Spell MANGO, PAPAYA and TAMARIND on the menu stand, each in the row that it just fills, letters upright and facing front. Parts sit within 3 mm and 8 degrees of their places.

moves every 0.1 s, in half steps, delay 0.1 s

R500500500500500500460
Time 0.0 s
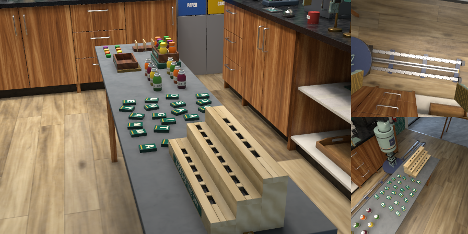C523 R636569666500600500477500597176e668405586

R494502498500500500460
R489506494501500498460
R472514487504498498460
R451524479506494495460
R430532470509494494460
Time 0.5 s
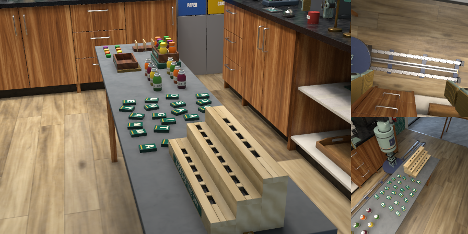C523 R630572664502600503475498597130e664405585

R416538462511494496460
R413540460512492497460
R408542459513492500460
R408544459512492504460
R408542459511492506500
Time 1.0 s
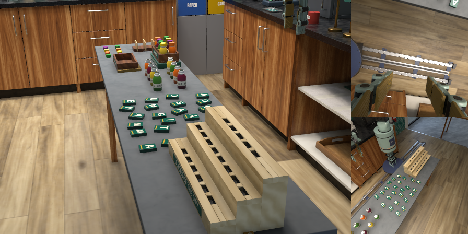C523 R605584653505599514468488594058e646409582

R409540457510492507500
R408542459508492509500
R408542459506492512500
R408544459505494514500
R409544457504494515500
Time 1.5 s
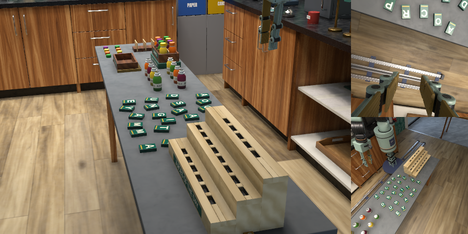C523 R580595642498597522463479591047e629414578

R408542459502494517500
R410542460501496518500
R408544459501496518500
R409544457498496519500
R408542459496498519500
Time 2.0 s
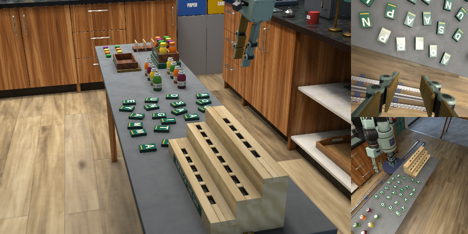C523 R558606631487596524463472589047e617421576

R409542462494498521500
R408544459493498522500
R411544461492498521500
R413542460490498520500
R413542460489498522500
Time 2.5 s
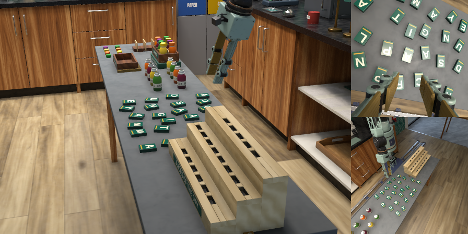C523 R530619619470594518467472590047e599433576

R410542460486498522500
R409542462483500520500
R409542462483500520500
R409540462483498520500
R407540464481498518500
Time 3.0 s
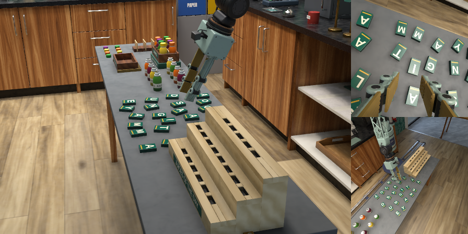C523 R506631607456590506471479593047e586447578

R407542464480500517500
R406540465478500519500
R409538465480498517500
R415536467481498516500
R426532472482498514500
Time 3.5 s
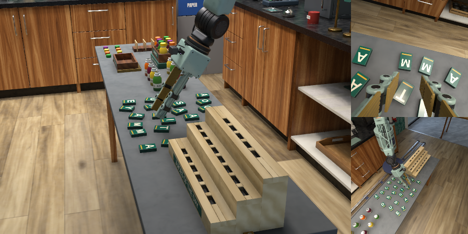C523 R481642596446584490472493596047e573465580

R440526480486498512500
R458516489490500510500
R476508495494500508500
R489502502496500505500
R496500505498500503500
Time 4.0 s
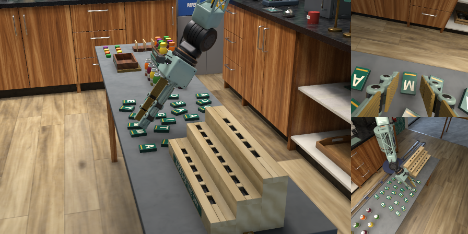C523 R471646591442580483471500596047e568474581

hold
hold
hold
R500504500
R500510500
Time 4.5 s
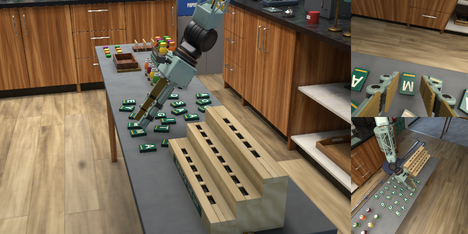C523 R471646592441579482471500596047e569474582

R500520500
R500526500
R500526500
R500522500
R499514502
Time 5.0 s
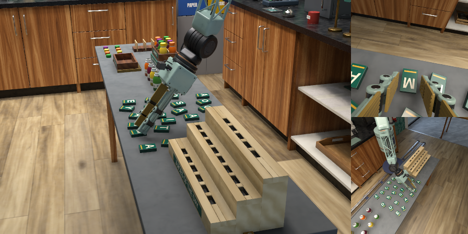C523 R471652592441579482471500596047e567479583

R499508502
hold
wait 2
R500500500500500500460
R500500500500500500460
R500500500500500500460
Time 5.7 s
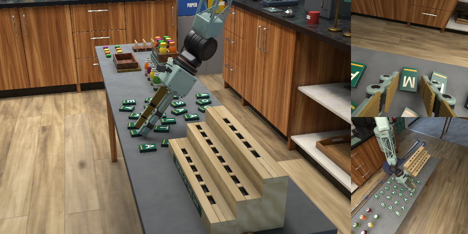C523 R471654592441579482471500596046e566480583

R500500500500500500460
R500500500500500500464
hold
R500496500
R500488500
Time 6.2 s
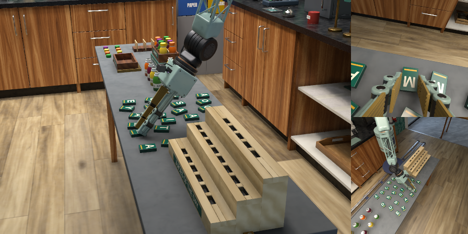C523 R471654592441579482471500596034e566481583

R505470496504502498500
R512448491506502495500
R523438480514502488500
R534442471524504481500
R543450462528506476500
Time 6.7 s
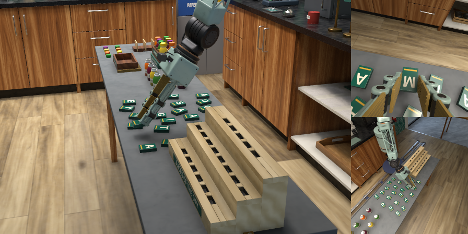C523 R475642589444582489473494596034e569470578

R547456460530506473500
R548462459532504471500
R549466457532504471500
R553468455530506470500
R552470454527506470500
